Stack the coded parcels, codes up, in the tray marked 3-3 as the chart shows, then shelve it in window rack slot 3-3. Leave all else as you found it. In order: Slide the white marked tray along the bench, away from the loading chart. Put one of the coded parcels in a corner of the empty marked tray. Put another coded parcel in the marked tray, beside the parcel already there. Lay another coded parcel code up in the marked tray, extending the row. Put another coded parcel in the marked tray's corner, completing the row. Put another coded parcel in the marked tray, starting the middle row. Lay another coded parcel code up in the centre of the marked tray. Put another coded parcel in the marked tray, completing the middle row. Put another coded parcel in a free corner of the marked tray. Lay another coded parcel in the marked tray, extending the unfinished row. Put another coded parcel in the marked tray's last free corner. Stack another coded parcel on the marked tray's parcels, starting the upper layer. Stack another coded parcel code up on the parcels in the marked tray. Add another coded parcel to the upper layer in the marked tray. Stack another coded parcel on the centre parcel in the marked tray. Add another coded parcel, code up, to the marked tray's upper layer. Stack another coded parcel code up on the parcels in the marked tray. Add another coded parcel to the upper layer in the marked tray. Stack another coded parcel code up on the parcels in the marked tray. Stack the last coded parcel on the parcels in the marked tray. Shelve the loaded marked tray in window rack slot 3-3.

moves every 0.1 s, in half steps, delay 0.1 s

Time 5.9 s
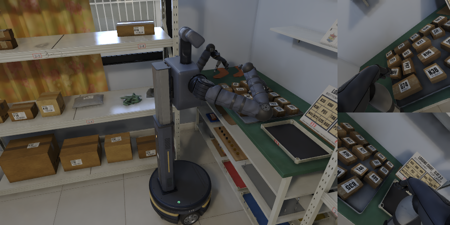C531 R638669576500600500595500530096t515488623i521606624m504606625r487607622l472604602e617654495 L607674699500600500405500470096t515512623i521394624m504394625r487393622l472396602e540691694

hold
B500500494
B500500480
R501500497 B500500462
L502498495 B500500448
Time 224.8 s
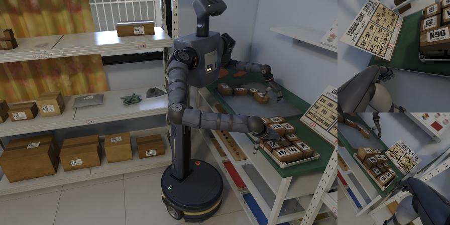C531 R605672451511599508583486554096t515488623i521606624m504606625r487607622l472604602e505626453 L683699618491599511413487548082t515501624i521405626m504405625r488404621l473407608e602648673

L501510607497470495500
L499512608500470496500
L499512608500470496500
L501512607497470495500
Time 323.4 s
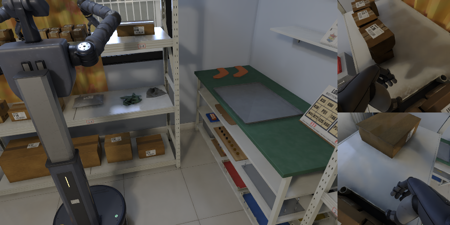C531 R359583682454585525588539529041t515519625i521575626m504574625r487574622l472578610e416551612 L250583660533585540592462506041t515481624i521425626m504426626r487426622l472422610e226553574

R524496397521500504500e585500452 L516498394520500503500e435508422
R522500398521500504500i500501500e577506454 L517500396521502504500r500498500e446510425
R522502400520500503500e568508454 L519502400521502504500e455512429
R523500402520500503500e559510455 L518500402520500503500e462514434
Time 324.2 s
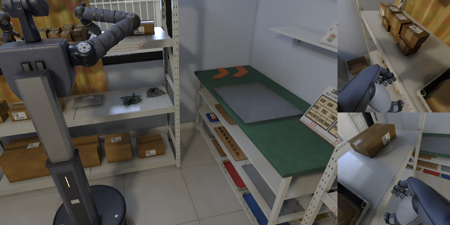C531 R369581639450570550586533540050t515514625i521579626m504579625r487580621l472581610e448554592 L257581617528570565594467495050t515486624i521421625m504421626r487420622l472418610e204558542

R501500486 L504500486
R500502500
hold
L500500500
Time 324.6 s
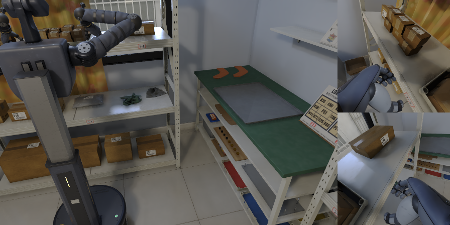C531 R370582637449570551585532541050t515514625i521579626m504579625r487580621l472581610e449554591 L258581615528569566594468494050t515486624i521421625m504421626r487420622l472418610e204558541

hold
hold
hold
hold
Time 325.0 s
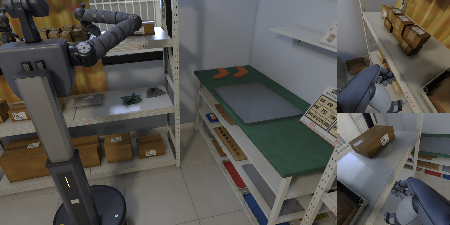C531 R370581637449570551585532541050t515514625i521579626m504579625r487580621l472581610e449554591 L258581615528569566594468494050t515486624i521421625m504421626r487420622l472418610e204558540

hold
hold
hold
hold
hold
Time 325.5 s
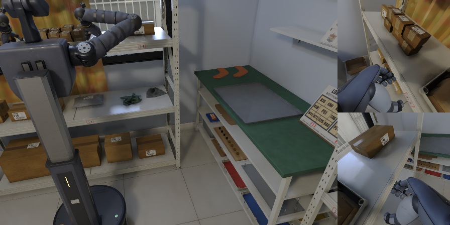C531 R370582637449570550585532541050t515514625i521579626m504579625r487580621l472581610e449554591 L258581615528569566594468494050t515486624i521421625m504421626r487420622l472418610e204558540

hold
hold
hold
hold
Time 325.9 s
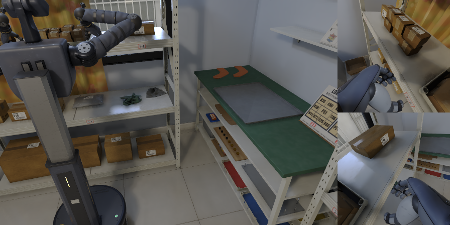C531 R370581637449570550585532541050t515514625i521579626m504579625r487580621l472581610e449554591 L258581615528569566594468494050t515486624i521421625m504421626r487420622l472418610e204558540

hold
hold
L500500500
done
